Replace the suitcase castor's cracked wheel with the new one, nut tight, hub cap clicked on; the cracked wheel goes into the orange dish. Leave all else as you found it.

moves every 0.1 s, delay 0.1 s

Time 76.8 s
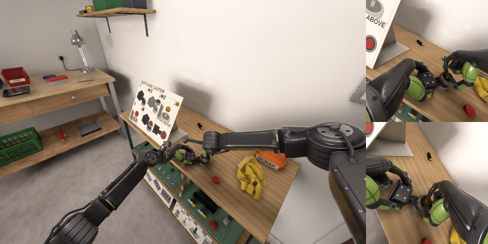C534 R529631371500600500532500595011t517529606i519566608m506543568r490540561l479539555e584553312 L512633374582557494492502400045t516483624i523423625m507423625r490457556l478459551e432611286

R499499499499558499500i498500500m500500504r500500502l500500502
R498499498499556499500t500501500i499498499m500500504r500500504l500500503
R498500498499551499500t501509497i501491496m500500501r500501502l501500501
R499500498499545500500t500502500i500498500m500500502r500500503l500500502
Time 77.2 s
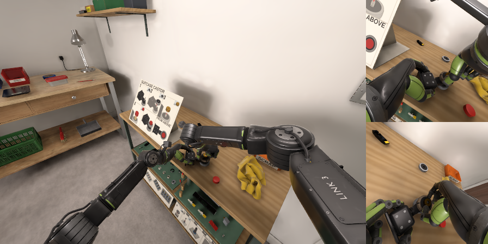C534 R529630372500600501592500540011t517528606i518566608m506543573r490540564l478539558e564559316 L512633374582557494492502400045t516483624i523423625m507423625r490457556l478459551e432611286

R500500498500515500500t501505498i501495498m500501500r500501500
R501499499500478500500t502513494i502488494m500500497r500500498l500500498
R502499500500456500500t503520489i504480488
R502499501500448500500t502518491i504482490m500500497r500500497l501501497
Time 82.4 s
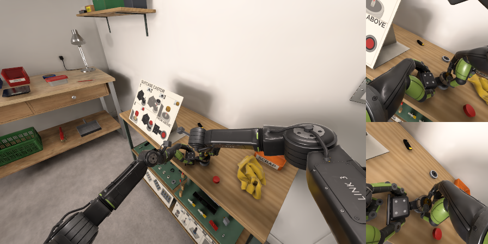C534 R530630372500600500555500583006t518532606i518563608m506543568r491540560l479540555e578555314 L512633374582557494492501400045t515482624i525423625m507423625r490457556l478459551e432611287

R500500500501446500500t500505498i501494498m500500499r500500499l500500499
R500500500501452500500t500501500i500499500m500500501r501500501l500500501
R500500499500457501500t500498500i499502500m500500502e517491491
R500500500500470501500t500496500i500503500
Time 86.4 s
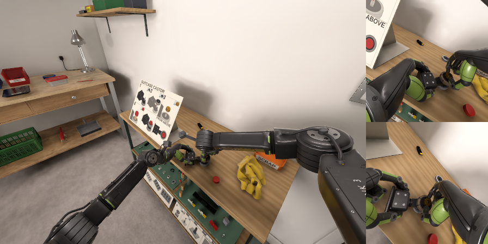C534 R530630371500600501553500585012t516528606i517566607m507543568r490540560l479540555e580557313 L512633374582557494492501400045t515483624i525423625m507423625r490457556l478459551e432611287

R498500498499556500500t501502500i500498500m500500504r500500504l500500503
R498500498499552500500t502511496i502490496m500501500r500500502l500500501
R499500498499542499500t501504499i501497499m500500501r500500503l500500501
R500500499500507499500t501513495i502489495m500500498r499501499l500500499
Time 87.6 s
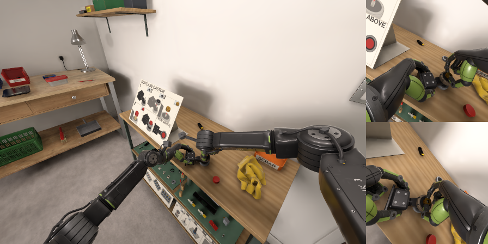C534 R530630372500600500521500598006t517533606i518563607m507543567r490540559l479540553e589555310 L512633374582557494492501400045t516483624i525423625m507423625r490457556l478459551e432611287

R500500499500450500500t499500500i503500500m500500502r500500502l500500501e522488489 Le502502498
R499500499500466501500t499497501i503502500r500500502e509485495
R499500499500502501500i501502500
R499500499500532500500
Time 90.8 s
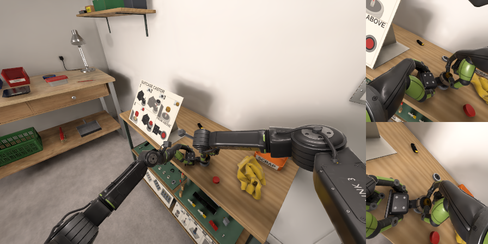C534 R529630371500600500569500572010t515529606i520566608m507543569r490540561l478540555e572558315 L512634374582557494492501400045t515483624i525423625m507423625r490457556l478459551e432611286

R499500498499554500500t502505499i499495498m500500504r500500503l500499503
R499499498500550500500t503514494i502487494m500500499r500501500l500501500
R499499498500527499500t503517491i503485491m500500497r500500497l501501497
R500499499500488499500i502486492m500500497
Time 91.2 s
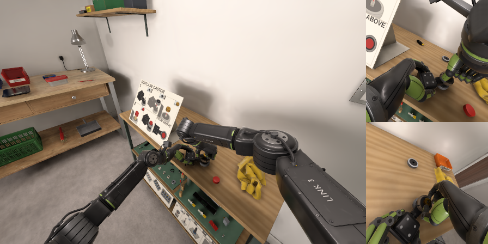C534 R529630371500600501600500506006t517531606i519563607m507543572r490541564l478539558e555563315 L512634374582557494492501400045t516483624i525423625m507423625r490457556l478459551e432611286

R501499500500460500500t502516492i502485492m500500497r500500497l501501498
R502499500500448500500t501515493i503486493m500500497r500500497l500500498
R502498501500445500500t500513494m500500497l500500498
R502498501500444500500t500510495i501489495m500500497r500500497l500500498
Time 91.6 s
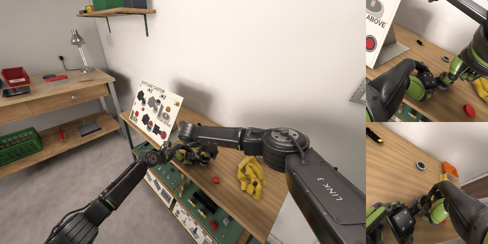C534 R529630371501600500580500560005t518533606i519563607m507543568r491540560l479540555e572557315 L512634374582557494492502400045t516482624i525422625m507423625r490457556l478459551e432611286

R501499501501444500500t500509495i501490495m500500497l500501498
R501499500501444500500t500507496i501492496m500500497r499501498l500501498
R501499500500446500500t500505498i501495498m500500499r500500499l500500499
R500499500500451500500t500501500i500498500m500500501r500500501l500499501
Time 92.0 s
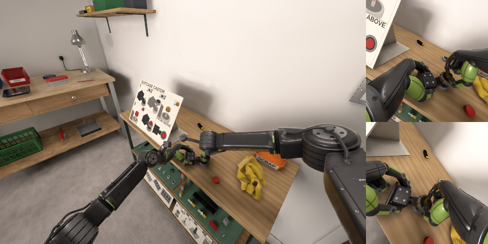C534 R530631371501600500521500598005t518533606i518563607m507543565r490541558l479541552e587554311 L512634374582557494492501400045t516483624i525423625m507423625r490457556l478459551e432611286

R499499499500456501500t500499500i500501500m500500502e517489491
R499499499500467501500t500496502i500503500
R500499500501483501500t500496501
Rt500498500
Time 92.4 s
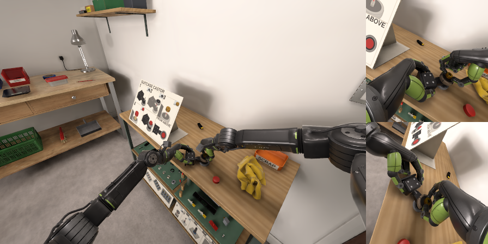C534 R530630371501600500456501590009t518531607i518566608m507543566r490540559l478540553e596550306 L512633374582557494492501400045t516483624i525423625m507423625r490457556l478459551e432611286

R500499500
Rt500500499
hold
R499499500500502500500 Lt503447475i496530491
R500500499499517500500
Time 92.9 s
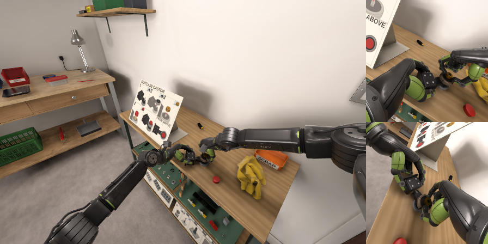C534 R530630371500600500455500589011t518529606i518567608m507543567r490540559l478540553e596550306 L512633374582557494492501400045t516483624i525423625m507423625r490457556l478459551e432611286

R500500499499534500500t500499500m500500502r500500502l500500501
R499499500500545500500m500500504l500500502
R499498500500551499500m500500503
R499499499500555499500m500500503r500500502
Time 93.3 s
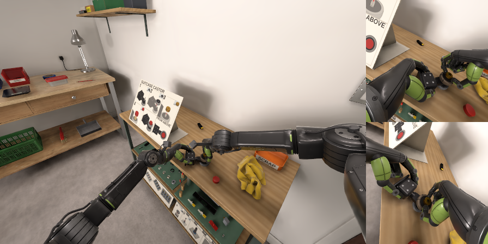C534 R530630371500600499496501600011t518529606i518567608m507543568r490540560l478540554e591552309 L512633374582557494492502400045t516482624i524422625m506423625r490457556l478459551e432611286

R498499499500557499500i499500500m500500503r500500503l500500502
R498500499500557499500m500500503r500500504
R499500498499556499500m500500503r500500502
R499500498499554499500t499502500i500498499r500500503l501499503
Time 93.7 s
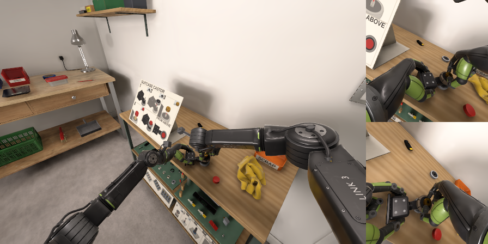C534 R529630371500600501577500564011t518528606i517567608m507543573r490540564l478540557e569558315 L512633374582557494492502400045t516483624i524422625m506423625r490457556l478459551e432611286

R499499498499551500500t501510496i502490495m500500499r499500500l501499501
R499499498499542500500t500503500i501497499m499500500r500500501l501499502
R500500498500508499500t501512495i502490495m500500498r500500498l500500499
R501499500500472499500t502519490i503484491m500500497r500500497l500500498
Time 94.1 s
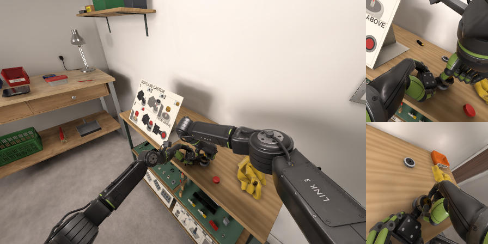C534 R529630371500600500600500506007t518531605i518563606m506543573r490540565l479539558e555562316 L512633374582557494492502400045t516483624i524423625m506423625r490457556l478459551e432611286

R502499500500452500500t502520490i503481490l501500497
R502499500500446501500m500500497r500500497l501501497 L500509497499500502500
R502499501500444501500t503518490i502482490m500500497r500500497
R501500501501443500500t503516491i501484491m500500497l500501498
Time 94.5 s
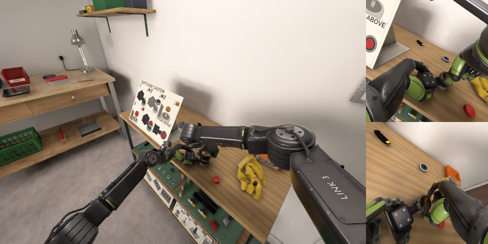C534 R529630371500600500574500567005t517533606i520563607m506543569r490540562l479539555e575555314 L512633374582557495492502400045t516482624i523422625m506423625r490457556l478459551e432611286

R500500500501444500500t502514493i501486493m500500497r500500497l500500498
R500500500500444500500t501511494i501489494m500500497l500500498
R499500499500446501500t501505498i497494497m500500499r500500499l501500500
R499501498500450501500t500499500i499500500m500500502r500500502l500500501e522488489
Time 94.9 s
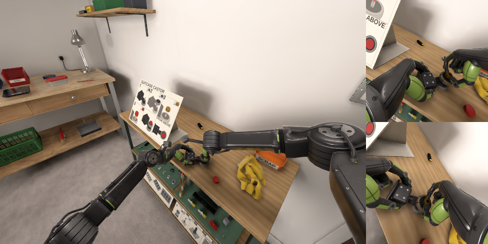C534 R530630372501600500510500599005t517533606i519563607m506543566r490540559l479540553e589552310 L512633374582557495492502400045t516483624i523422625m506423625r490457556l478459551e432611286

R499500499500467500500t500497501i500502500r500500502
R499500499500502500500t500496501l500500501e501507500
R500500499500532500500e493519505
R500500500500548500500t500499500
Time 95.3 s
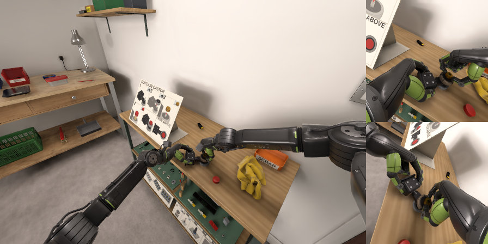C534 R529630371501600500469501595009t517531607i518566608m506543568r490540560l479540554e594551307 L512633374582557494492502400045t516483624i524422625m506423625r490457556l478459551e432611286

R499499500500554500500
R499499500500557500500
R499498499500558500500
R499499499500558499500t500499500m500500502r500500502l500500502
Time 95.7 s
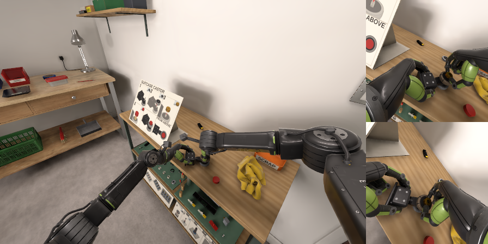C534 R530630371500600500542500591010t517530607i518566607m506543568r490540561l479540554e583556312 L512633374582557494492502400045t516482624i523422625m506423625r490457556l478459551e432611286

R499499499499557499500t500502500i500497501m500500506r500500506l500499505
R499500498499554499500t501505498i501496499r500500505
R499500498499550499500t502513494i502489495m500500501r500501501l500500501
R499499498500530499500t502517492i502486492m500500497r500500497l501500497
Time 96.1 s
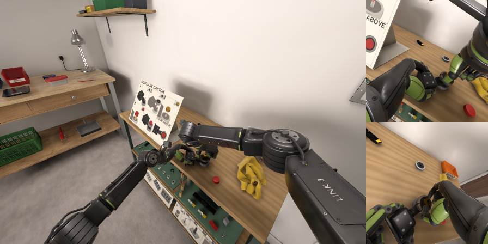C534 R529630371500600500595500531008t517530607i518564608m506543573r491540565l479539559e562562316 L512633374582557494492502400045t516482624i524422625m506423625r490457556l478459551e432611286

R500499499500493500500i502487493l501501497 Lt502447475
R502498500501463500500i503486493m500500497r500500497l501501498
R503497501501449500500m500500497r499500497l500500498
R502498501500445500500t502512494i503488494m500500497l500500498
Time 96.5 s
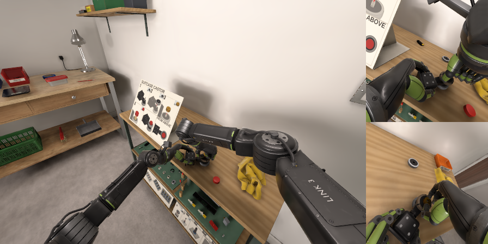C534 R529630371500600500595499531004t517534606i518563607m507543570r491540562l479540556e562562316 L512633374582557495492502400045t516482624i523422625m506423625r490457556l478459551e432611286

R501498501500443500500t502511494i502489494m500500497r500500497l500500498
R500498501500443500500t502509495i501491495m500500497r500501497l500501498
R499498500500444501500t502508496i500492496m500500497l500501498
R499498500500445501500t501505498i500495498m500500499r500500499l500500499
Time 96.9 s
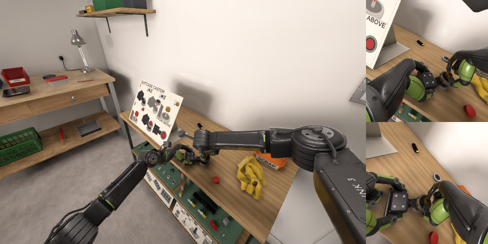C534 R530630371501600500542500591004t517534606i519563607m507543566r490540559l479540553e582556312 L512633374582557495492502400045t516483624i523422625m506423625r490457556l478459551e432611286

R499499499500448501500t500502499i501498499m500500501r500499501l500499501
R498499498500452501500t499499500i501500500m500500502e516481491
R499499499501480501500t499496501i501502500
R499498500501517500500
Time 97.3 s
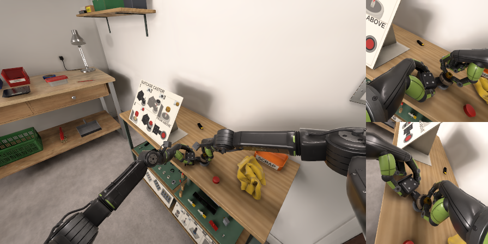C534 R530631371501600499467501594005t517534606i519565608m507543566r490540559l478540553e595551307 L512633374582557495492502400045t515483624i523423625m506423625r490457556l478459551e432611286

R499500499499540500500t500498499
R499500499500550500500t500500499
R500499500500556500500
R499499499500558500500
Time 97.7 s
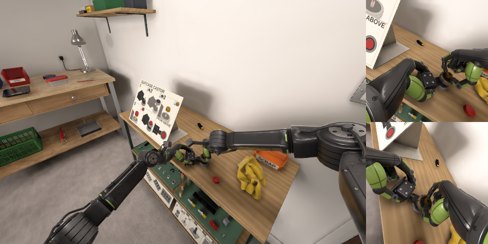C534 R530630371500600500510500600009t517530606i519566608m507543566r490540559l478540554e589552310 L512633374582557494492502400045t515482624i523422625m506423625r490457556l478459551e432611286

R499499499499557499500t500498501i499499500m500500503r500500503l501500502
R499500499499557499500m500500504
R499500498499557499500t501500500i498500500m500500507r500501506l500499506
R499500497499554499500t501508497i500494497m500500504r500501503l500500503
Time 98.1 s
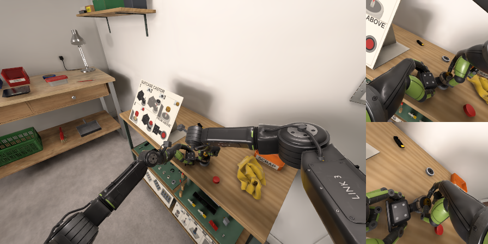C534 R529630372500600500580500560010t517529606i519566608m507543569r490540561l479540555e570557315 L512633374582557494492502400045t515483624i523422625m506423625r490457556l478459551e432611286

R499500497499546499500t502517493i502486493m500501500r500501500l500501500
R500500498500513499500t503523488i504480488m500500497r500500497l501501497e484500500
R501499499500476500500t503519490i503483491m500500497
R502499500500453500500t502519490m500500497r500500497l500500498 Lt501447475
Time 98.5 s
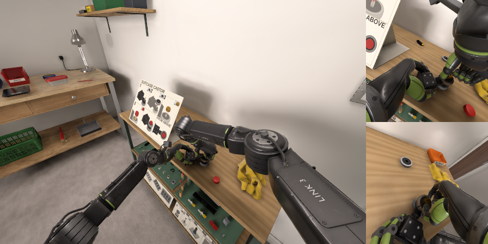C534 R529630371501600500599499514006t518533606i518564607m507543570r490540562l479540556e559559316 L513633374582557494492502400045t516482624i523422625m506423625r490457556l478459551e433611286

R502499501500446500500t502518490m500500497r500500497l500500498
R502500501500444500500t502517490i501484491m500500497l500500498
R501500501500444500500t502515491i500485492m500500497r500501497l500501498
R500500501500444501500t502514492i499487493m500500497l500501498
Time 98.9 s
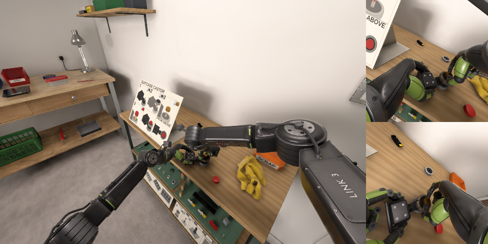C534 R530630371501600500568499573005t517533606i522563607m507543567r490540559l479540554e573553315 L512633374582557495492502400045t515482624i523422625m506423625r490457556l478459551e432611286

R499500500500444501500t502512494i498488494
R499500499501448501500t501506497i501494497m500500499
R499500499500454500500t499500500i503499500m500500502r500499501l500499501e521491490
R499500499500460500500t500497501i504502500
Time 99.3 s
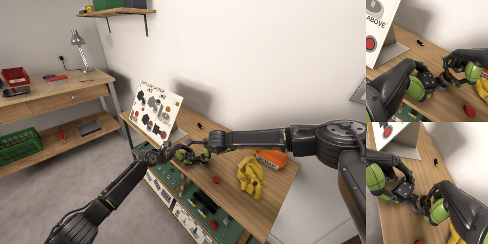C534 R530630371501600500494500600005t518533606i518564607m507543564r491541557l478541552e591550309 L512633374582557495492502400045t515483624i523423625m506423625r490457556l478459551e432611286

R498500499500488501500t500497501e506502497
R499500499500522501500e499520502
R500500499500542500500
R500499500500551500500
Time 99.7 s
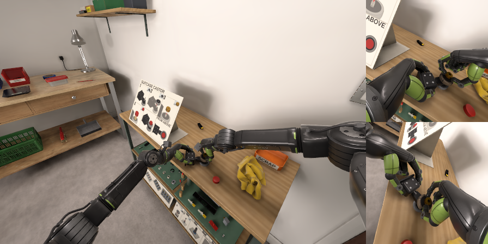C534 R529630371500600500476501597009t517531607i522566607m507543567r491540558l478540553e594551307 L512633374582557494492502400045t515482624i523422625m506423625r490457556l478459551e432611286

R499499500500555500500
R499499500500557499500
R499499499499557499500t500498499i498500500m500500502r500500502l500500502
R498499499499557499500
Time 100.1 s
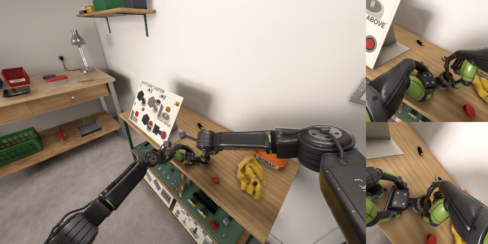C534 R530630371500600500551500586009t517531607i522566607m507543567r491540558l478540553e580556313 L512634374582557494492502400045t515482624i523422625m506423625r490457556l478459551e432611286

R499499499499556499500t500501500i496496501m500500507r499500507l501499506
R499500498499552499500t500502500i496499500
R499500498500545500500t501510497i499492497m500500503r500500503l501500502
R500499499500512500500t502517492i502487492m500500497r500501498l500501498
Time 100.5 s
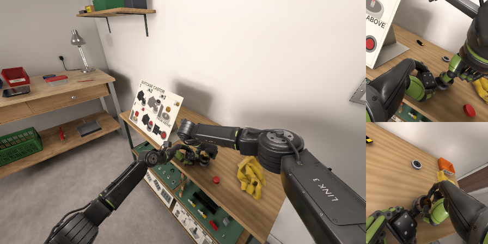C534 R529630371500600500597500523009t517530606i518564608m507543573r490540564l479539558e560562316 L512634374582557494492502400045t515482624i523422625m506423625r490457556l478459551e432611286

R501499499500475499500t502517491i503486492r500500497l501500497
R503498500501453500500t502515493m500500497r500500497l501500497
R503497501500446500500t502515493i503486493m500500497r500500497
R502497501500444500500t502514493i502487493m500500497l500500498
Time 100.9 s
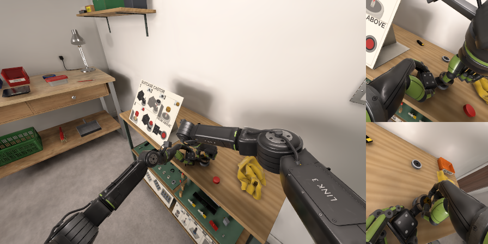C534 R529630371500600500592500540004t518534605i518563606m507543570r490540562l479539556e565560316 L512633374582557495492502400045t515482624i523422625m506423625r490457556l478459551e432611286

R501498501501443500500t501513493i501488494m500500497r500500497l500500498
R501498501501443500500t502511494i501489495m500500497l500500498
R501498500500443500500t501509496i502491496m500500497
R500498500500447501500t501504498i501496498m500500499
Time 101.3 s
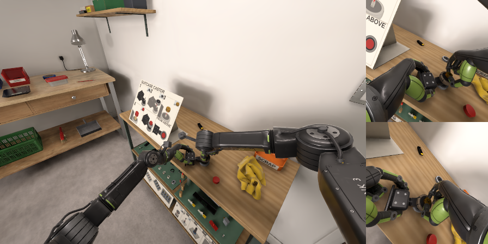C534 R530630371501600500533500594004t518534605i518563607m507543566r490540559l479540554e584555312 L512634374582557495492502400045t515482624i523422625m506423625r490457556l478459551e432611286

R499499499500454501500t500499500i499500500m500500502r500500501l500500501
R499499499500459501500t500497501i499502500e514490492
R499498500501472501500t500497501
R499498500
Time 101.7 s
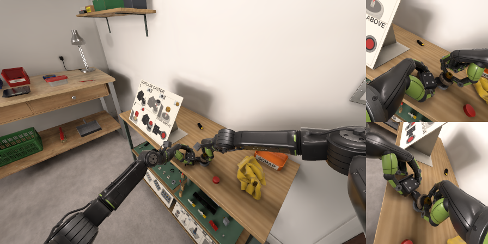C534 R530630371501600499465501594006t518533606i517565608m507543566r490540559l479540554e595551307 L512633374582557495492502400045t515483624i523423625m506423625r490457556l478459551e432611286

Rt500499499
Ri500500499
hold
hold
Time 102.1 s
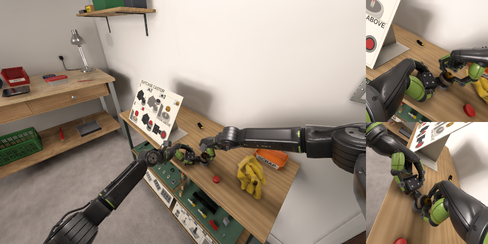C534 R530629371500600500456500590009t518531605i517566607m507543567r490540560l479540554e596550306 L512633374582557494492502400045t515482624i523422625m506423625r490457556l478459551e432611286

R500500499499518500500e500514501
R500500499499538500500
R500499500500549499500e479515511 Le501501498
R499498500501553499500
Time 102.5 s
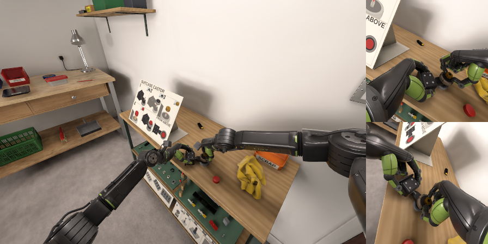C534 R530630371500600499481501598009t518531605i517567607m507543567r490540560l479540554e595554307 L512633374582557494492502400045t515483624i523423625m506423625r490457556l478459551e432611286

R499499500501556499500t500499500r500500501
R498499500500557499500t500499501i500500501m500500506r500500504l500500504
R498499499499557499500t500502501i500496501m500500507r500500506l500499506
R498499498499557499500t500500501
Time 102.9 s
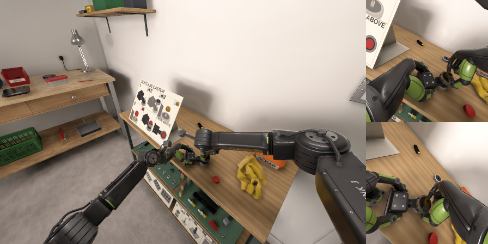C534 R530630371500600500565500576010t517530606i517566607m507543570r490540562l478539556e574560314 L512633374582557494492502400045t515482624i523422625m506423625r490457556l478459551e432611286

R499499498500528499500i500501500
R500499500500483499500t500503499i500500499m499500500r500501500l501501499
R502499501500453500500t501505498i501497498m500500497r500500497l501500497
R503499500500445500500t501508497i501493497l501500497
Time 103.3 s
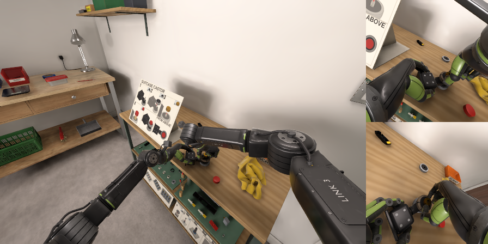C534 R530629371501600500581499558009t517530606i518565607m506543574r490540566l479539560e571561315 L513633374582557494492502400045t515482624i523422625m506423625r490457556l478459551e432611286

R502499499500443500500m500500497r500500497l501500497
R501499500501443501500m500500497
R500499500501447501500t499502499i500498499m500500499
R500499500500453500500t498499500i501500500m500500501r500500501l500500501e525490488
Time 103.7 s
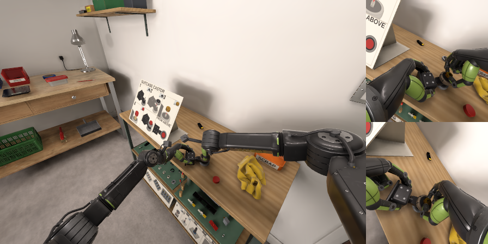C534 R530630371501600500513500599005t520533606i518564607m506543570r491540562l479539556e590557309 L512633374582557494492502400045t515482624i523422625m506423625r490457556l478459551e432611286

R501499500500459500500t498496501i500501500m500500502
R500499500501479501500t499497500
R500499500501502501500e500498500
R499499500500509501500
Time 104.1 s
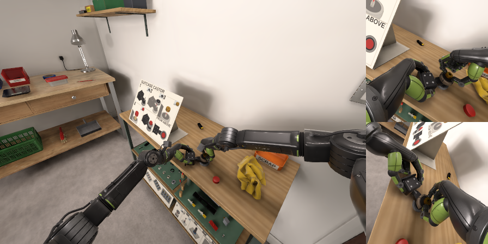C534 R530630371501600500461501592009t518531606i518566607m506543571r491540563l479539557e597554306 L512633374582557494492502400045t515483624i523423625m506423625r490457556l478459551e432611286

R499499500
Ri500499499
Rt499502501i500497500m500500503r499500503l500500503
Rt499504501i500500501
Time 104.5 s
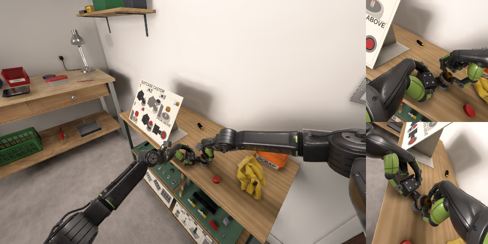C534 R530630371500600500468500595009t518530606i518566607m506543571r491540563l479539557e596554306 L512633374582557494492502400045t515482624i523422625m506423625r490457556l478459551e432611286

hold
Rt500502500i500501500r500500501
Rt500500499i500497499l500500499
Rt501502497i501494497m500500497r500500497l500500498
Rt501504497i502492497l501500497
R500499500500498500500i501493497m500500497r500500497
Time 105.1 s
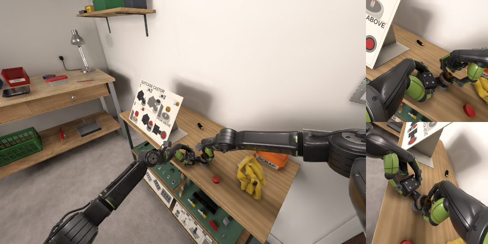C534 R530630371500600500468500595006t518533605i518564607m506543572r490540564l479539558e596554306 L512633374582557494492502400045t515483624i523423625m506423625r490457556l478459551e432611286

R500498499500495500500t500505498m500500497r500500497l501501497
R499497499501494500500m500500497r500500497
R499496499501494500500i501494498m500500497l500500498
R499496499500494500500m500500497r500500497l500500498
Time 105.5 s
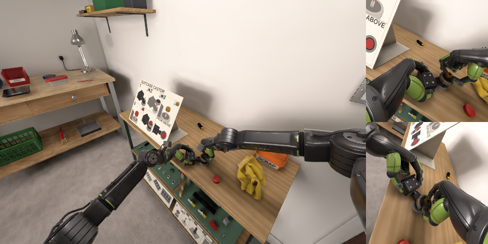C534 R530630371500600500461500592006t518533606i518564607m506543568r490540561l479540555e597553306 L512633374582557494492502400045t515483624i523423625m506423625r490457556l478459551e432611286

R500495499500494500500m500500497l500500498
R500495499500495500500
R500497499t500506497i501493497m500500497r500501498l500501498
R500500500
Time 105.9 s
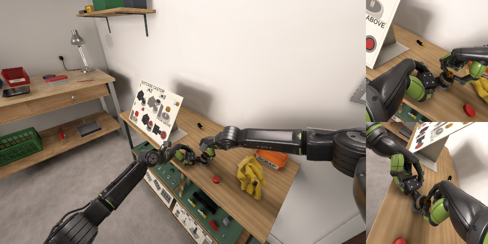C534 R530629371500600500455500589005t518533606i518563608m506543565r490540558l478540553e597552306 L512633374582557494492502400045t515482624i523422625m506423625r490457556l478459551e432611286

Lt500447475i498530491m499529488
Rt500506498m500501499r500501499l500501499
hold
hold
R500493499m500501500r499501499
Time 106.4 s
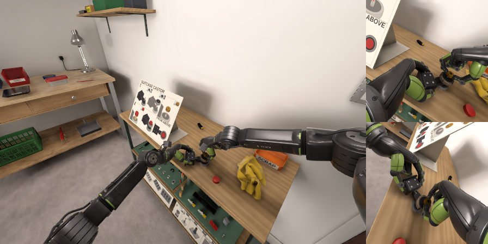C534 R530629372500600500455500589006t517533606i518563608m506544563r490541557l478542551e597553306 L512633374582557494492501400045t515483624i525423625m507423625r490457556l478459551e432611286

R501485499
R514485497500504500500
R531491494500509500500
R543497493500512500500
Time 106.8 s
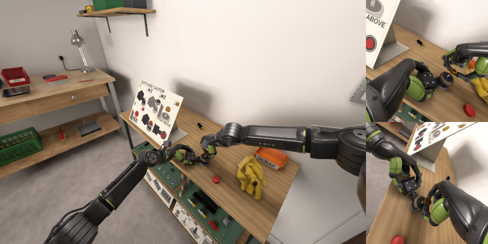C534 R532625371500600500457500590006t517533606i518563608m506545563r490542556l478542551e600550304 L512633374582557494492501400045t515483624i525423625m507423625r490457556l478459551e432611286

R546501493500513500500
R540513494500511500500
R531525495500509500500
R518533496e503512498
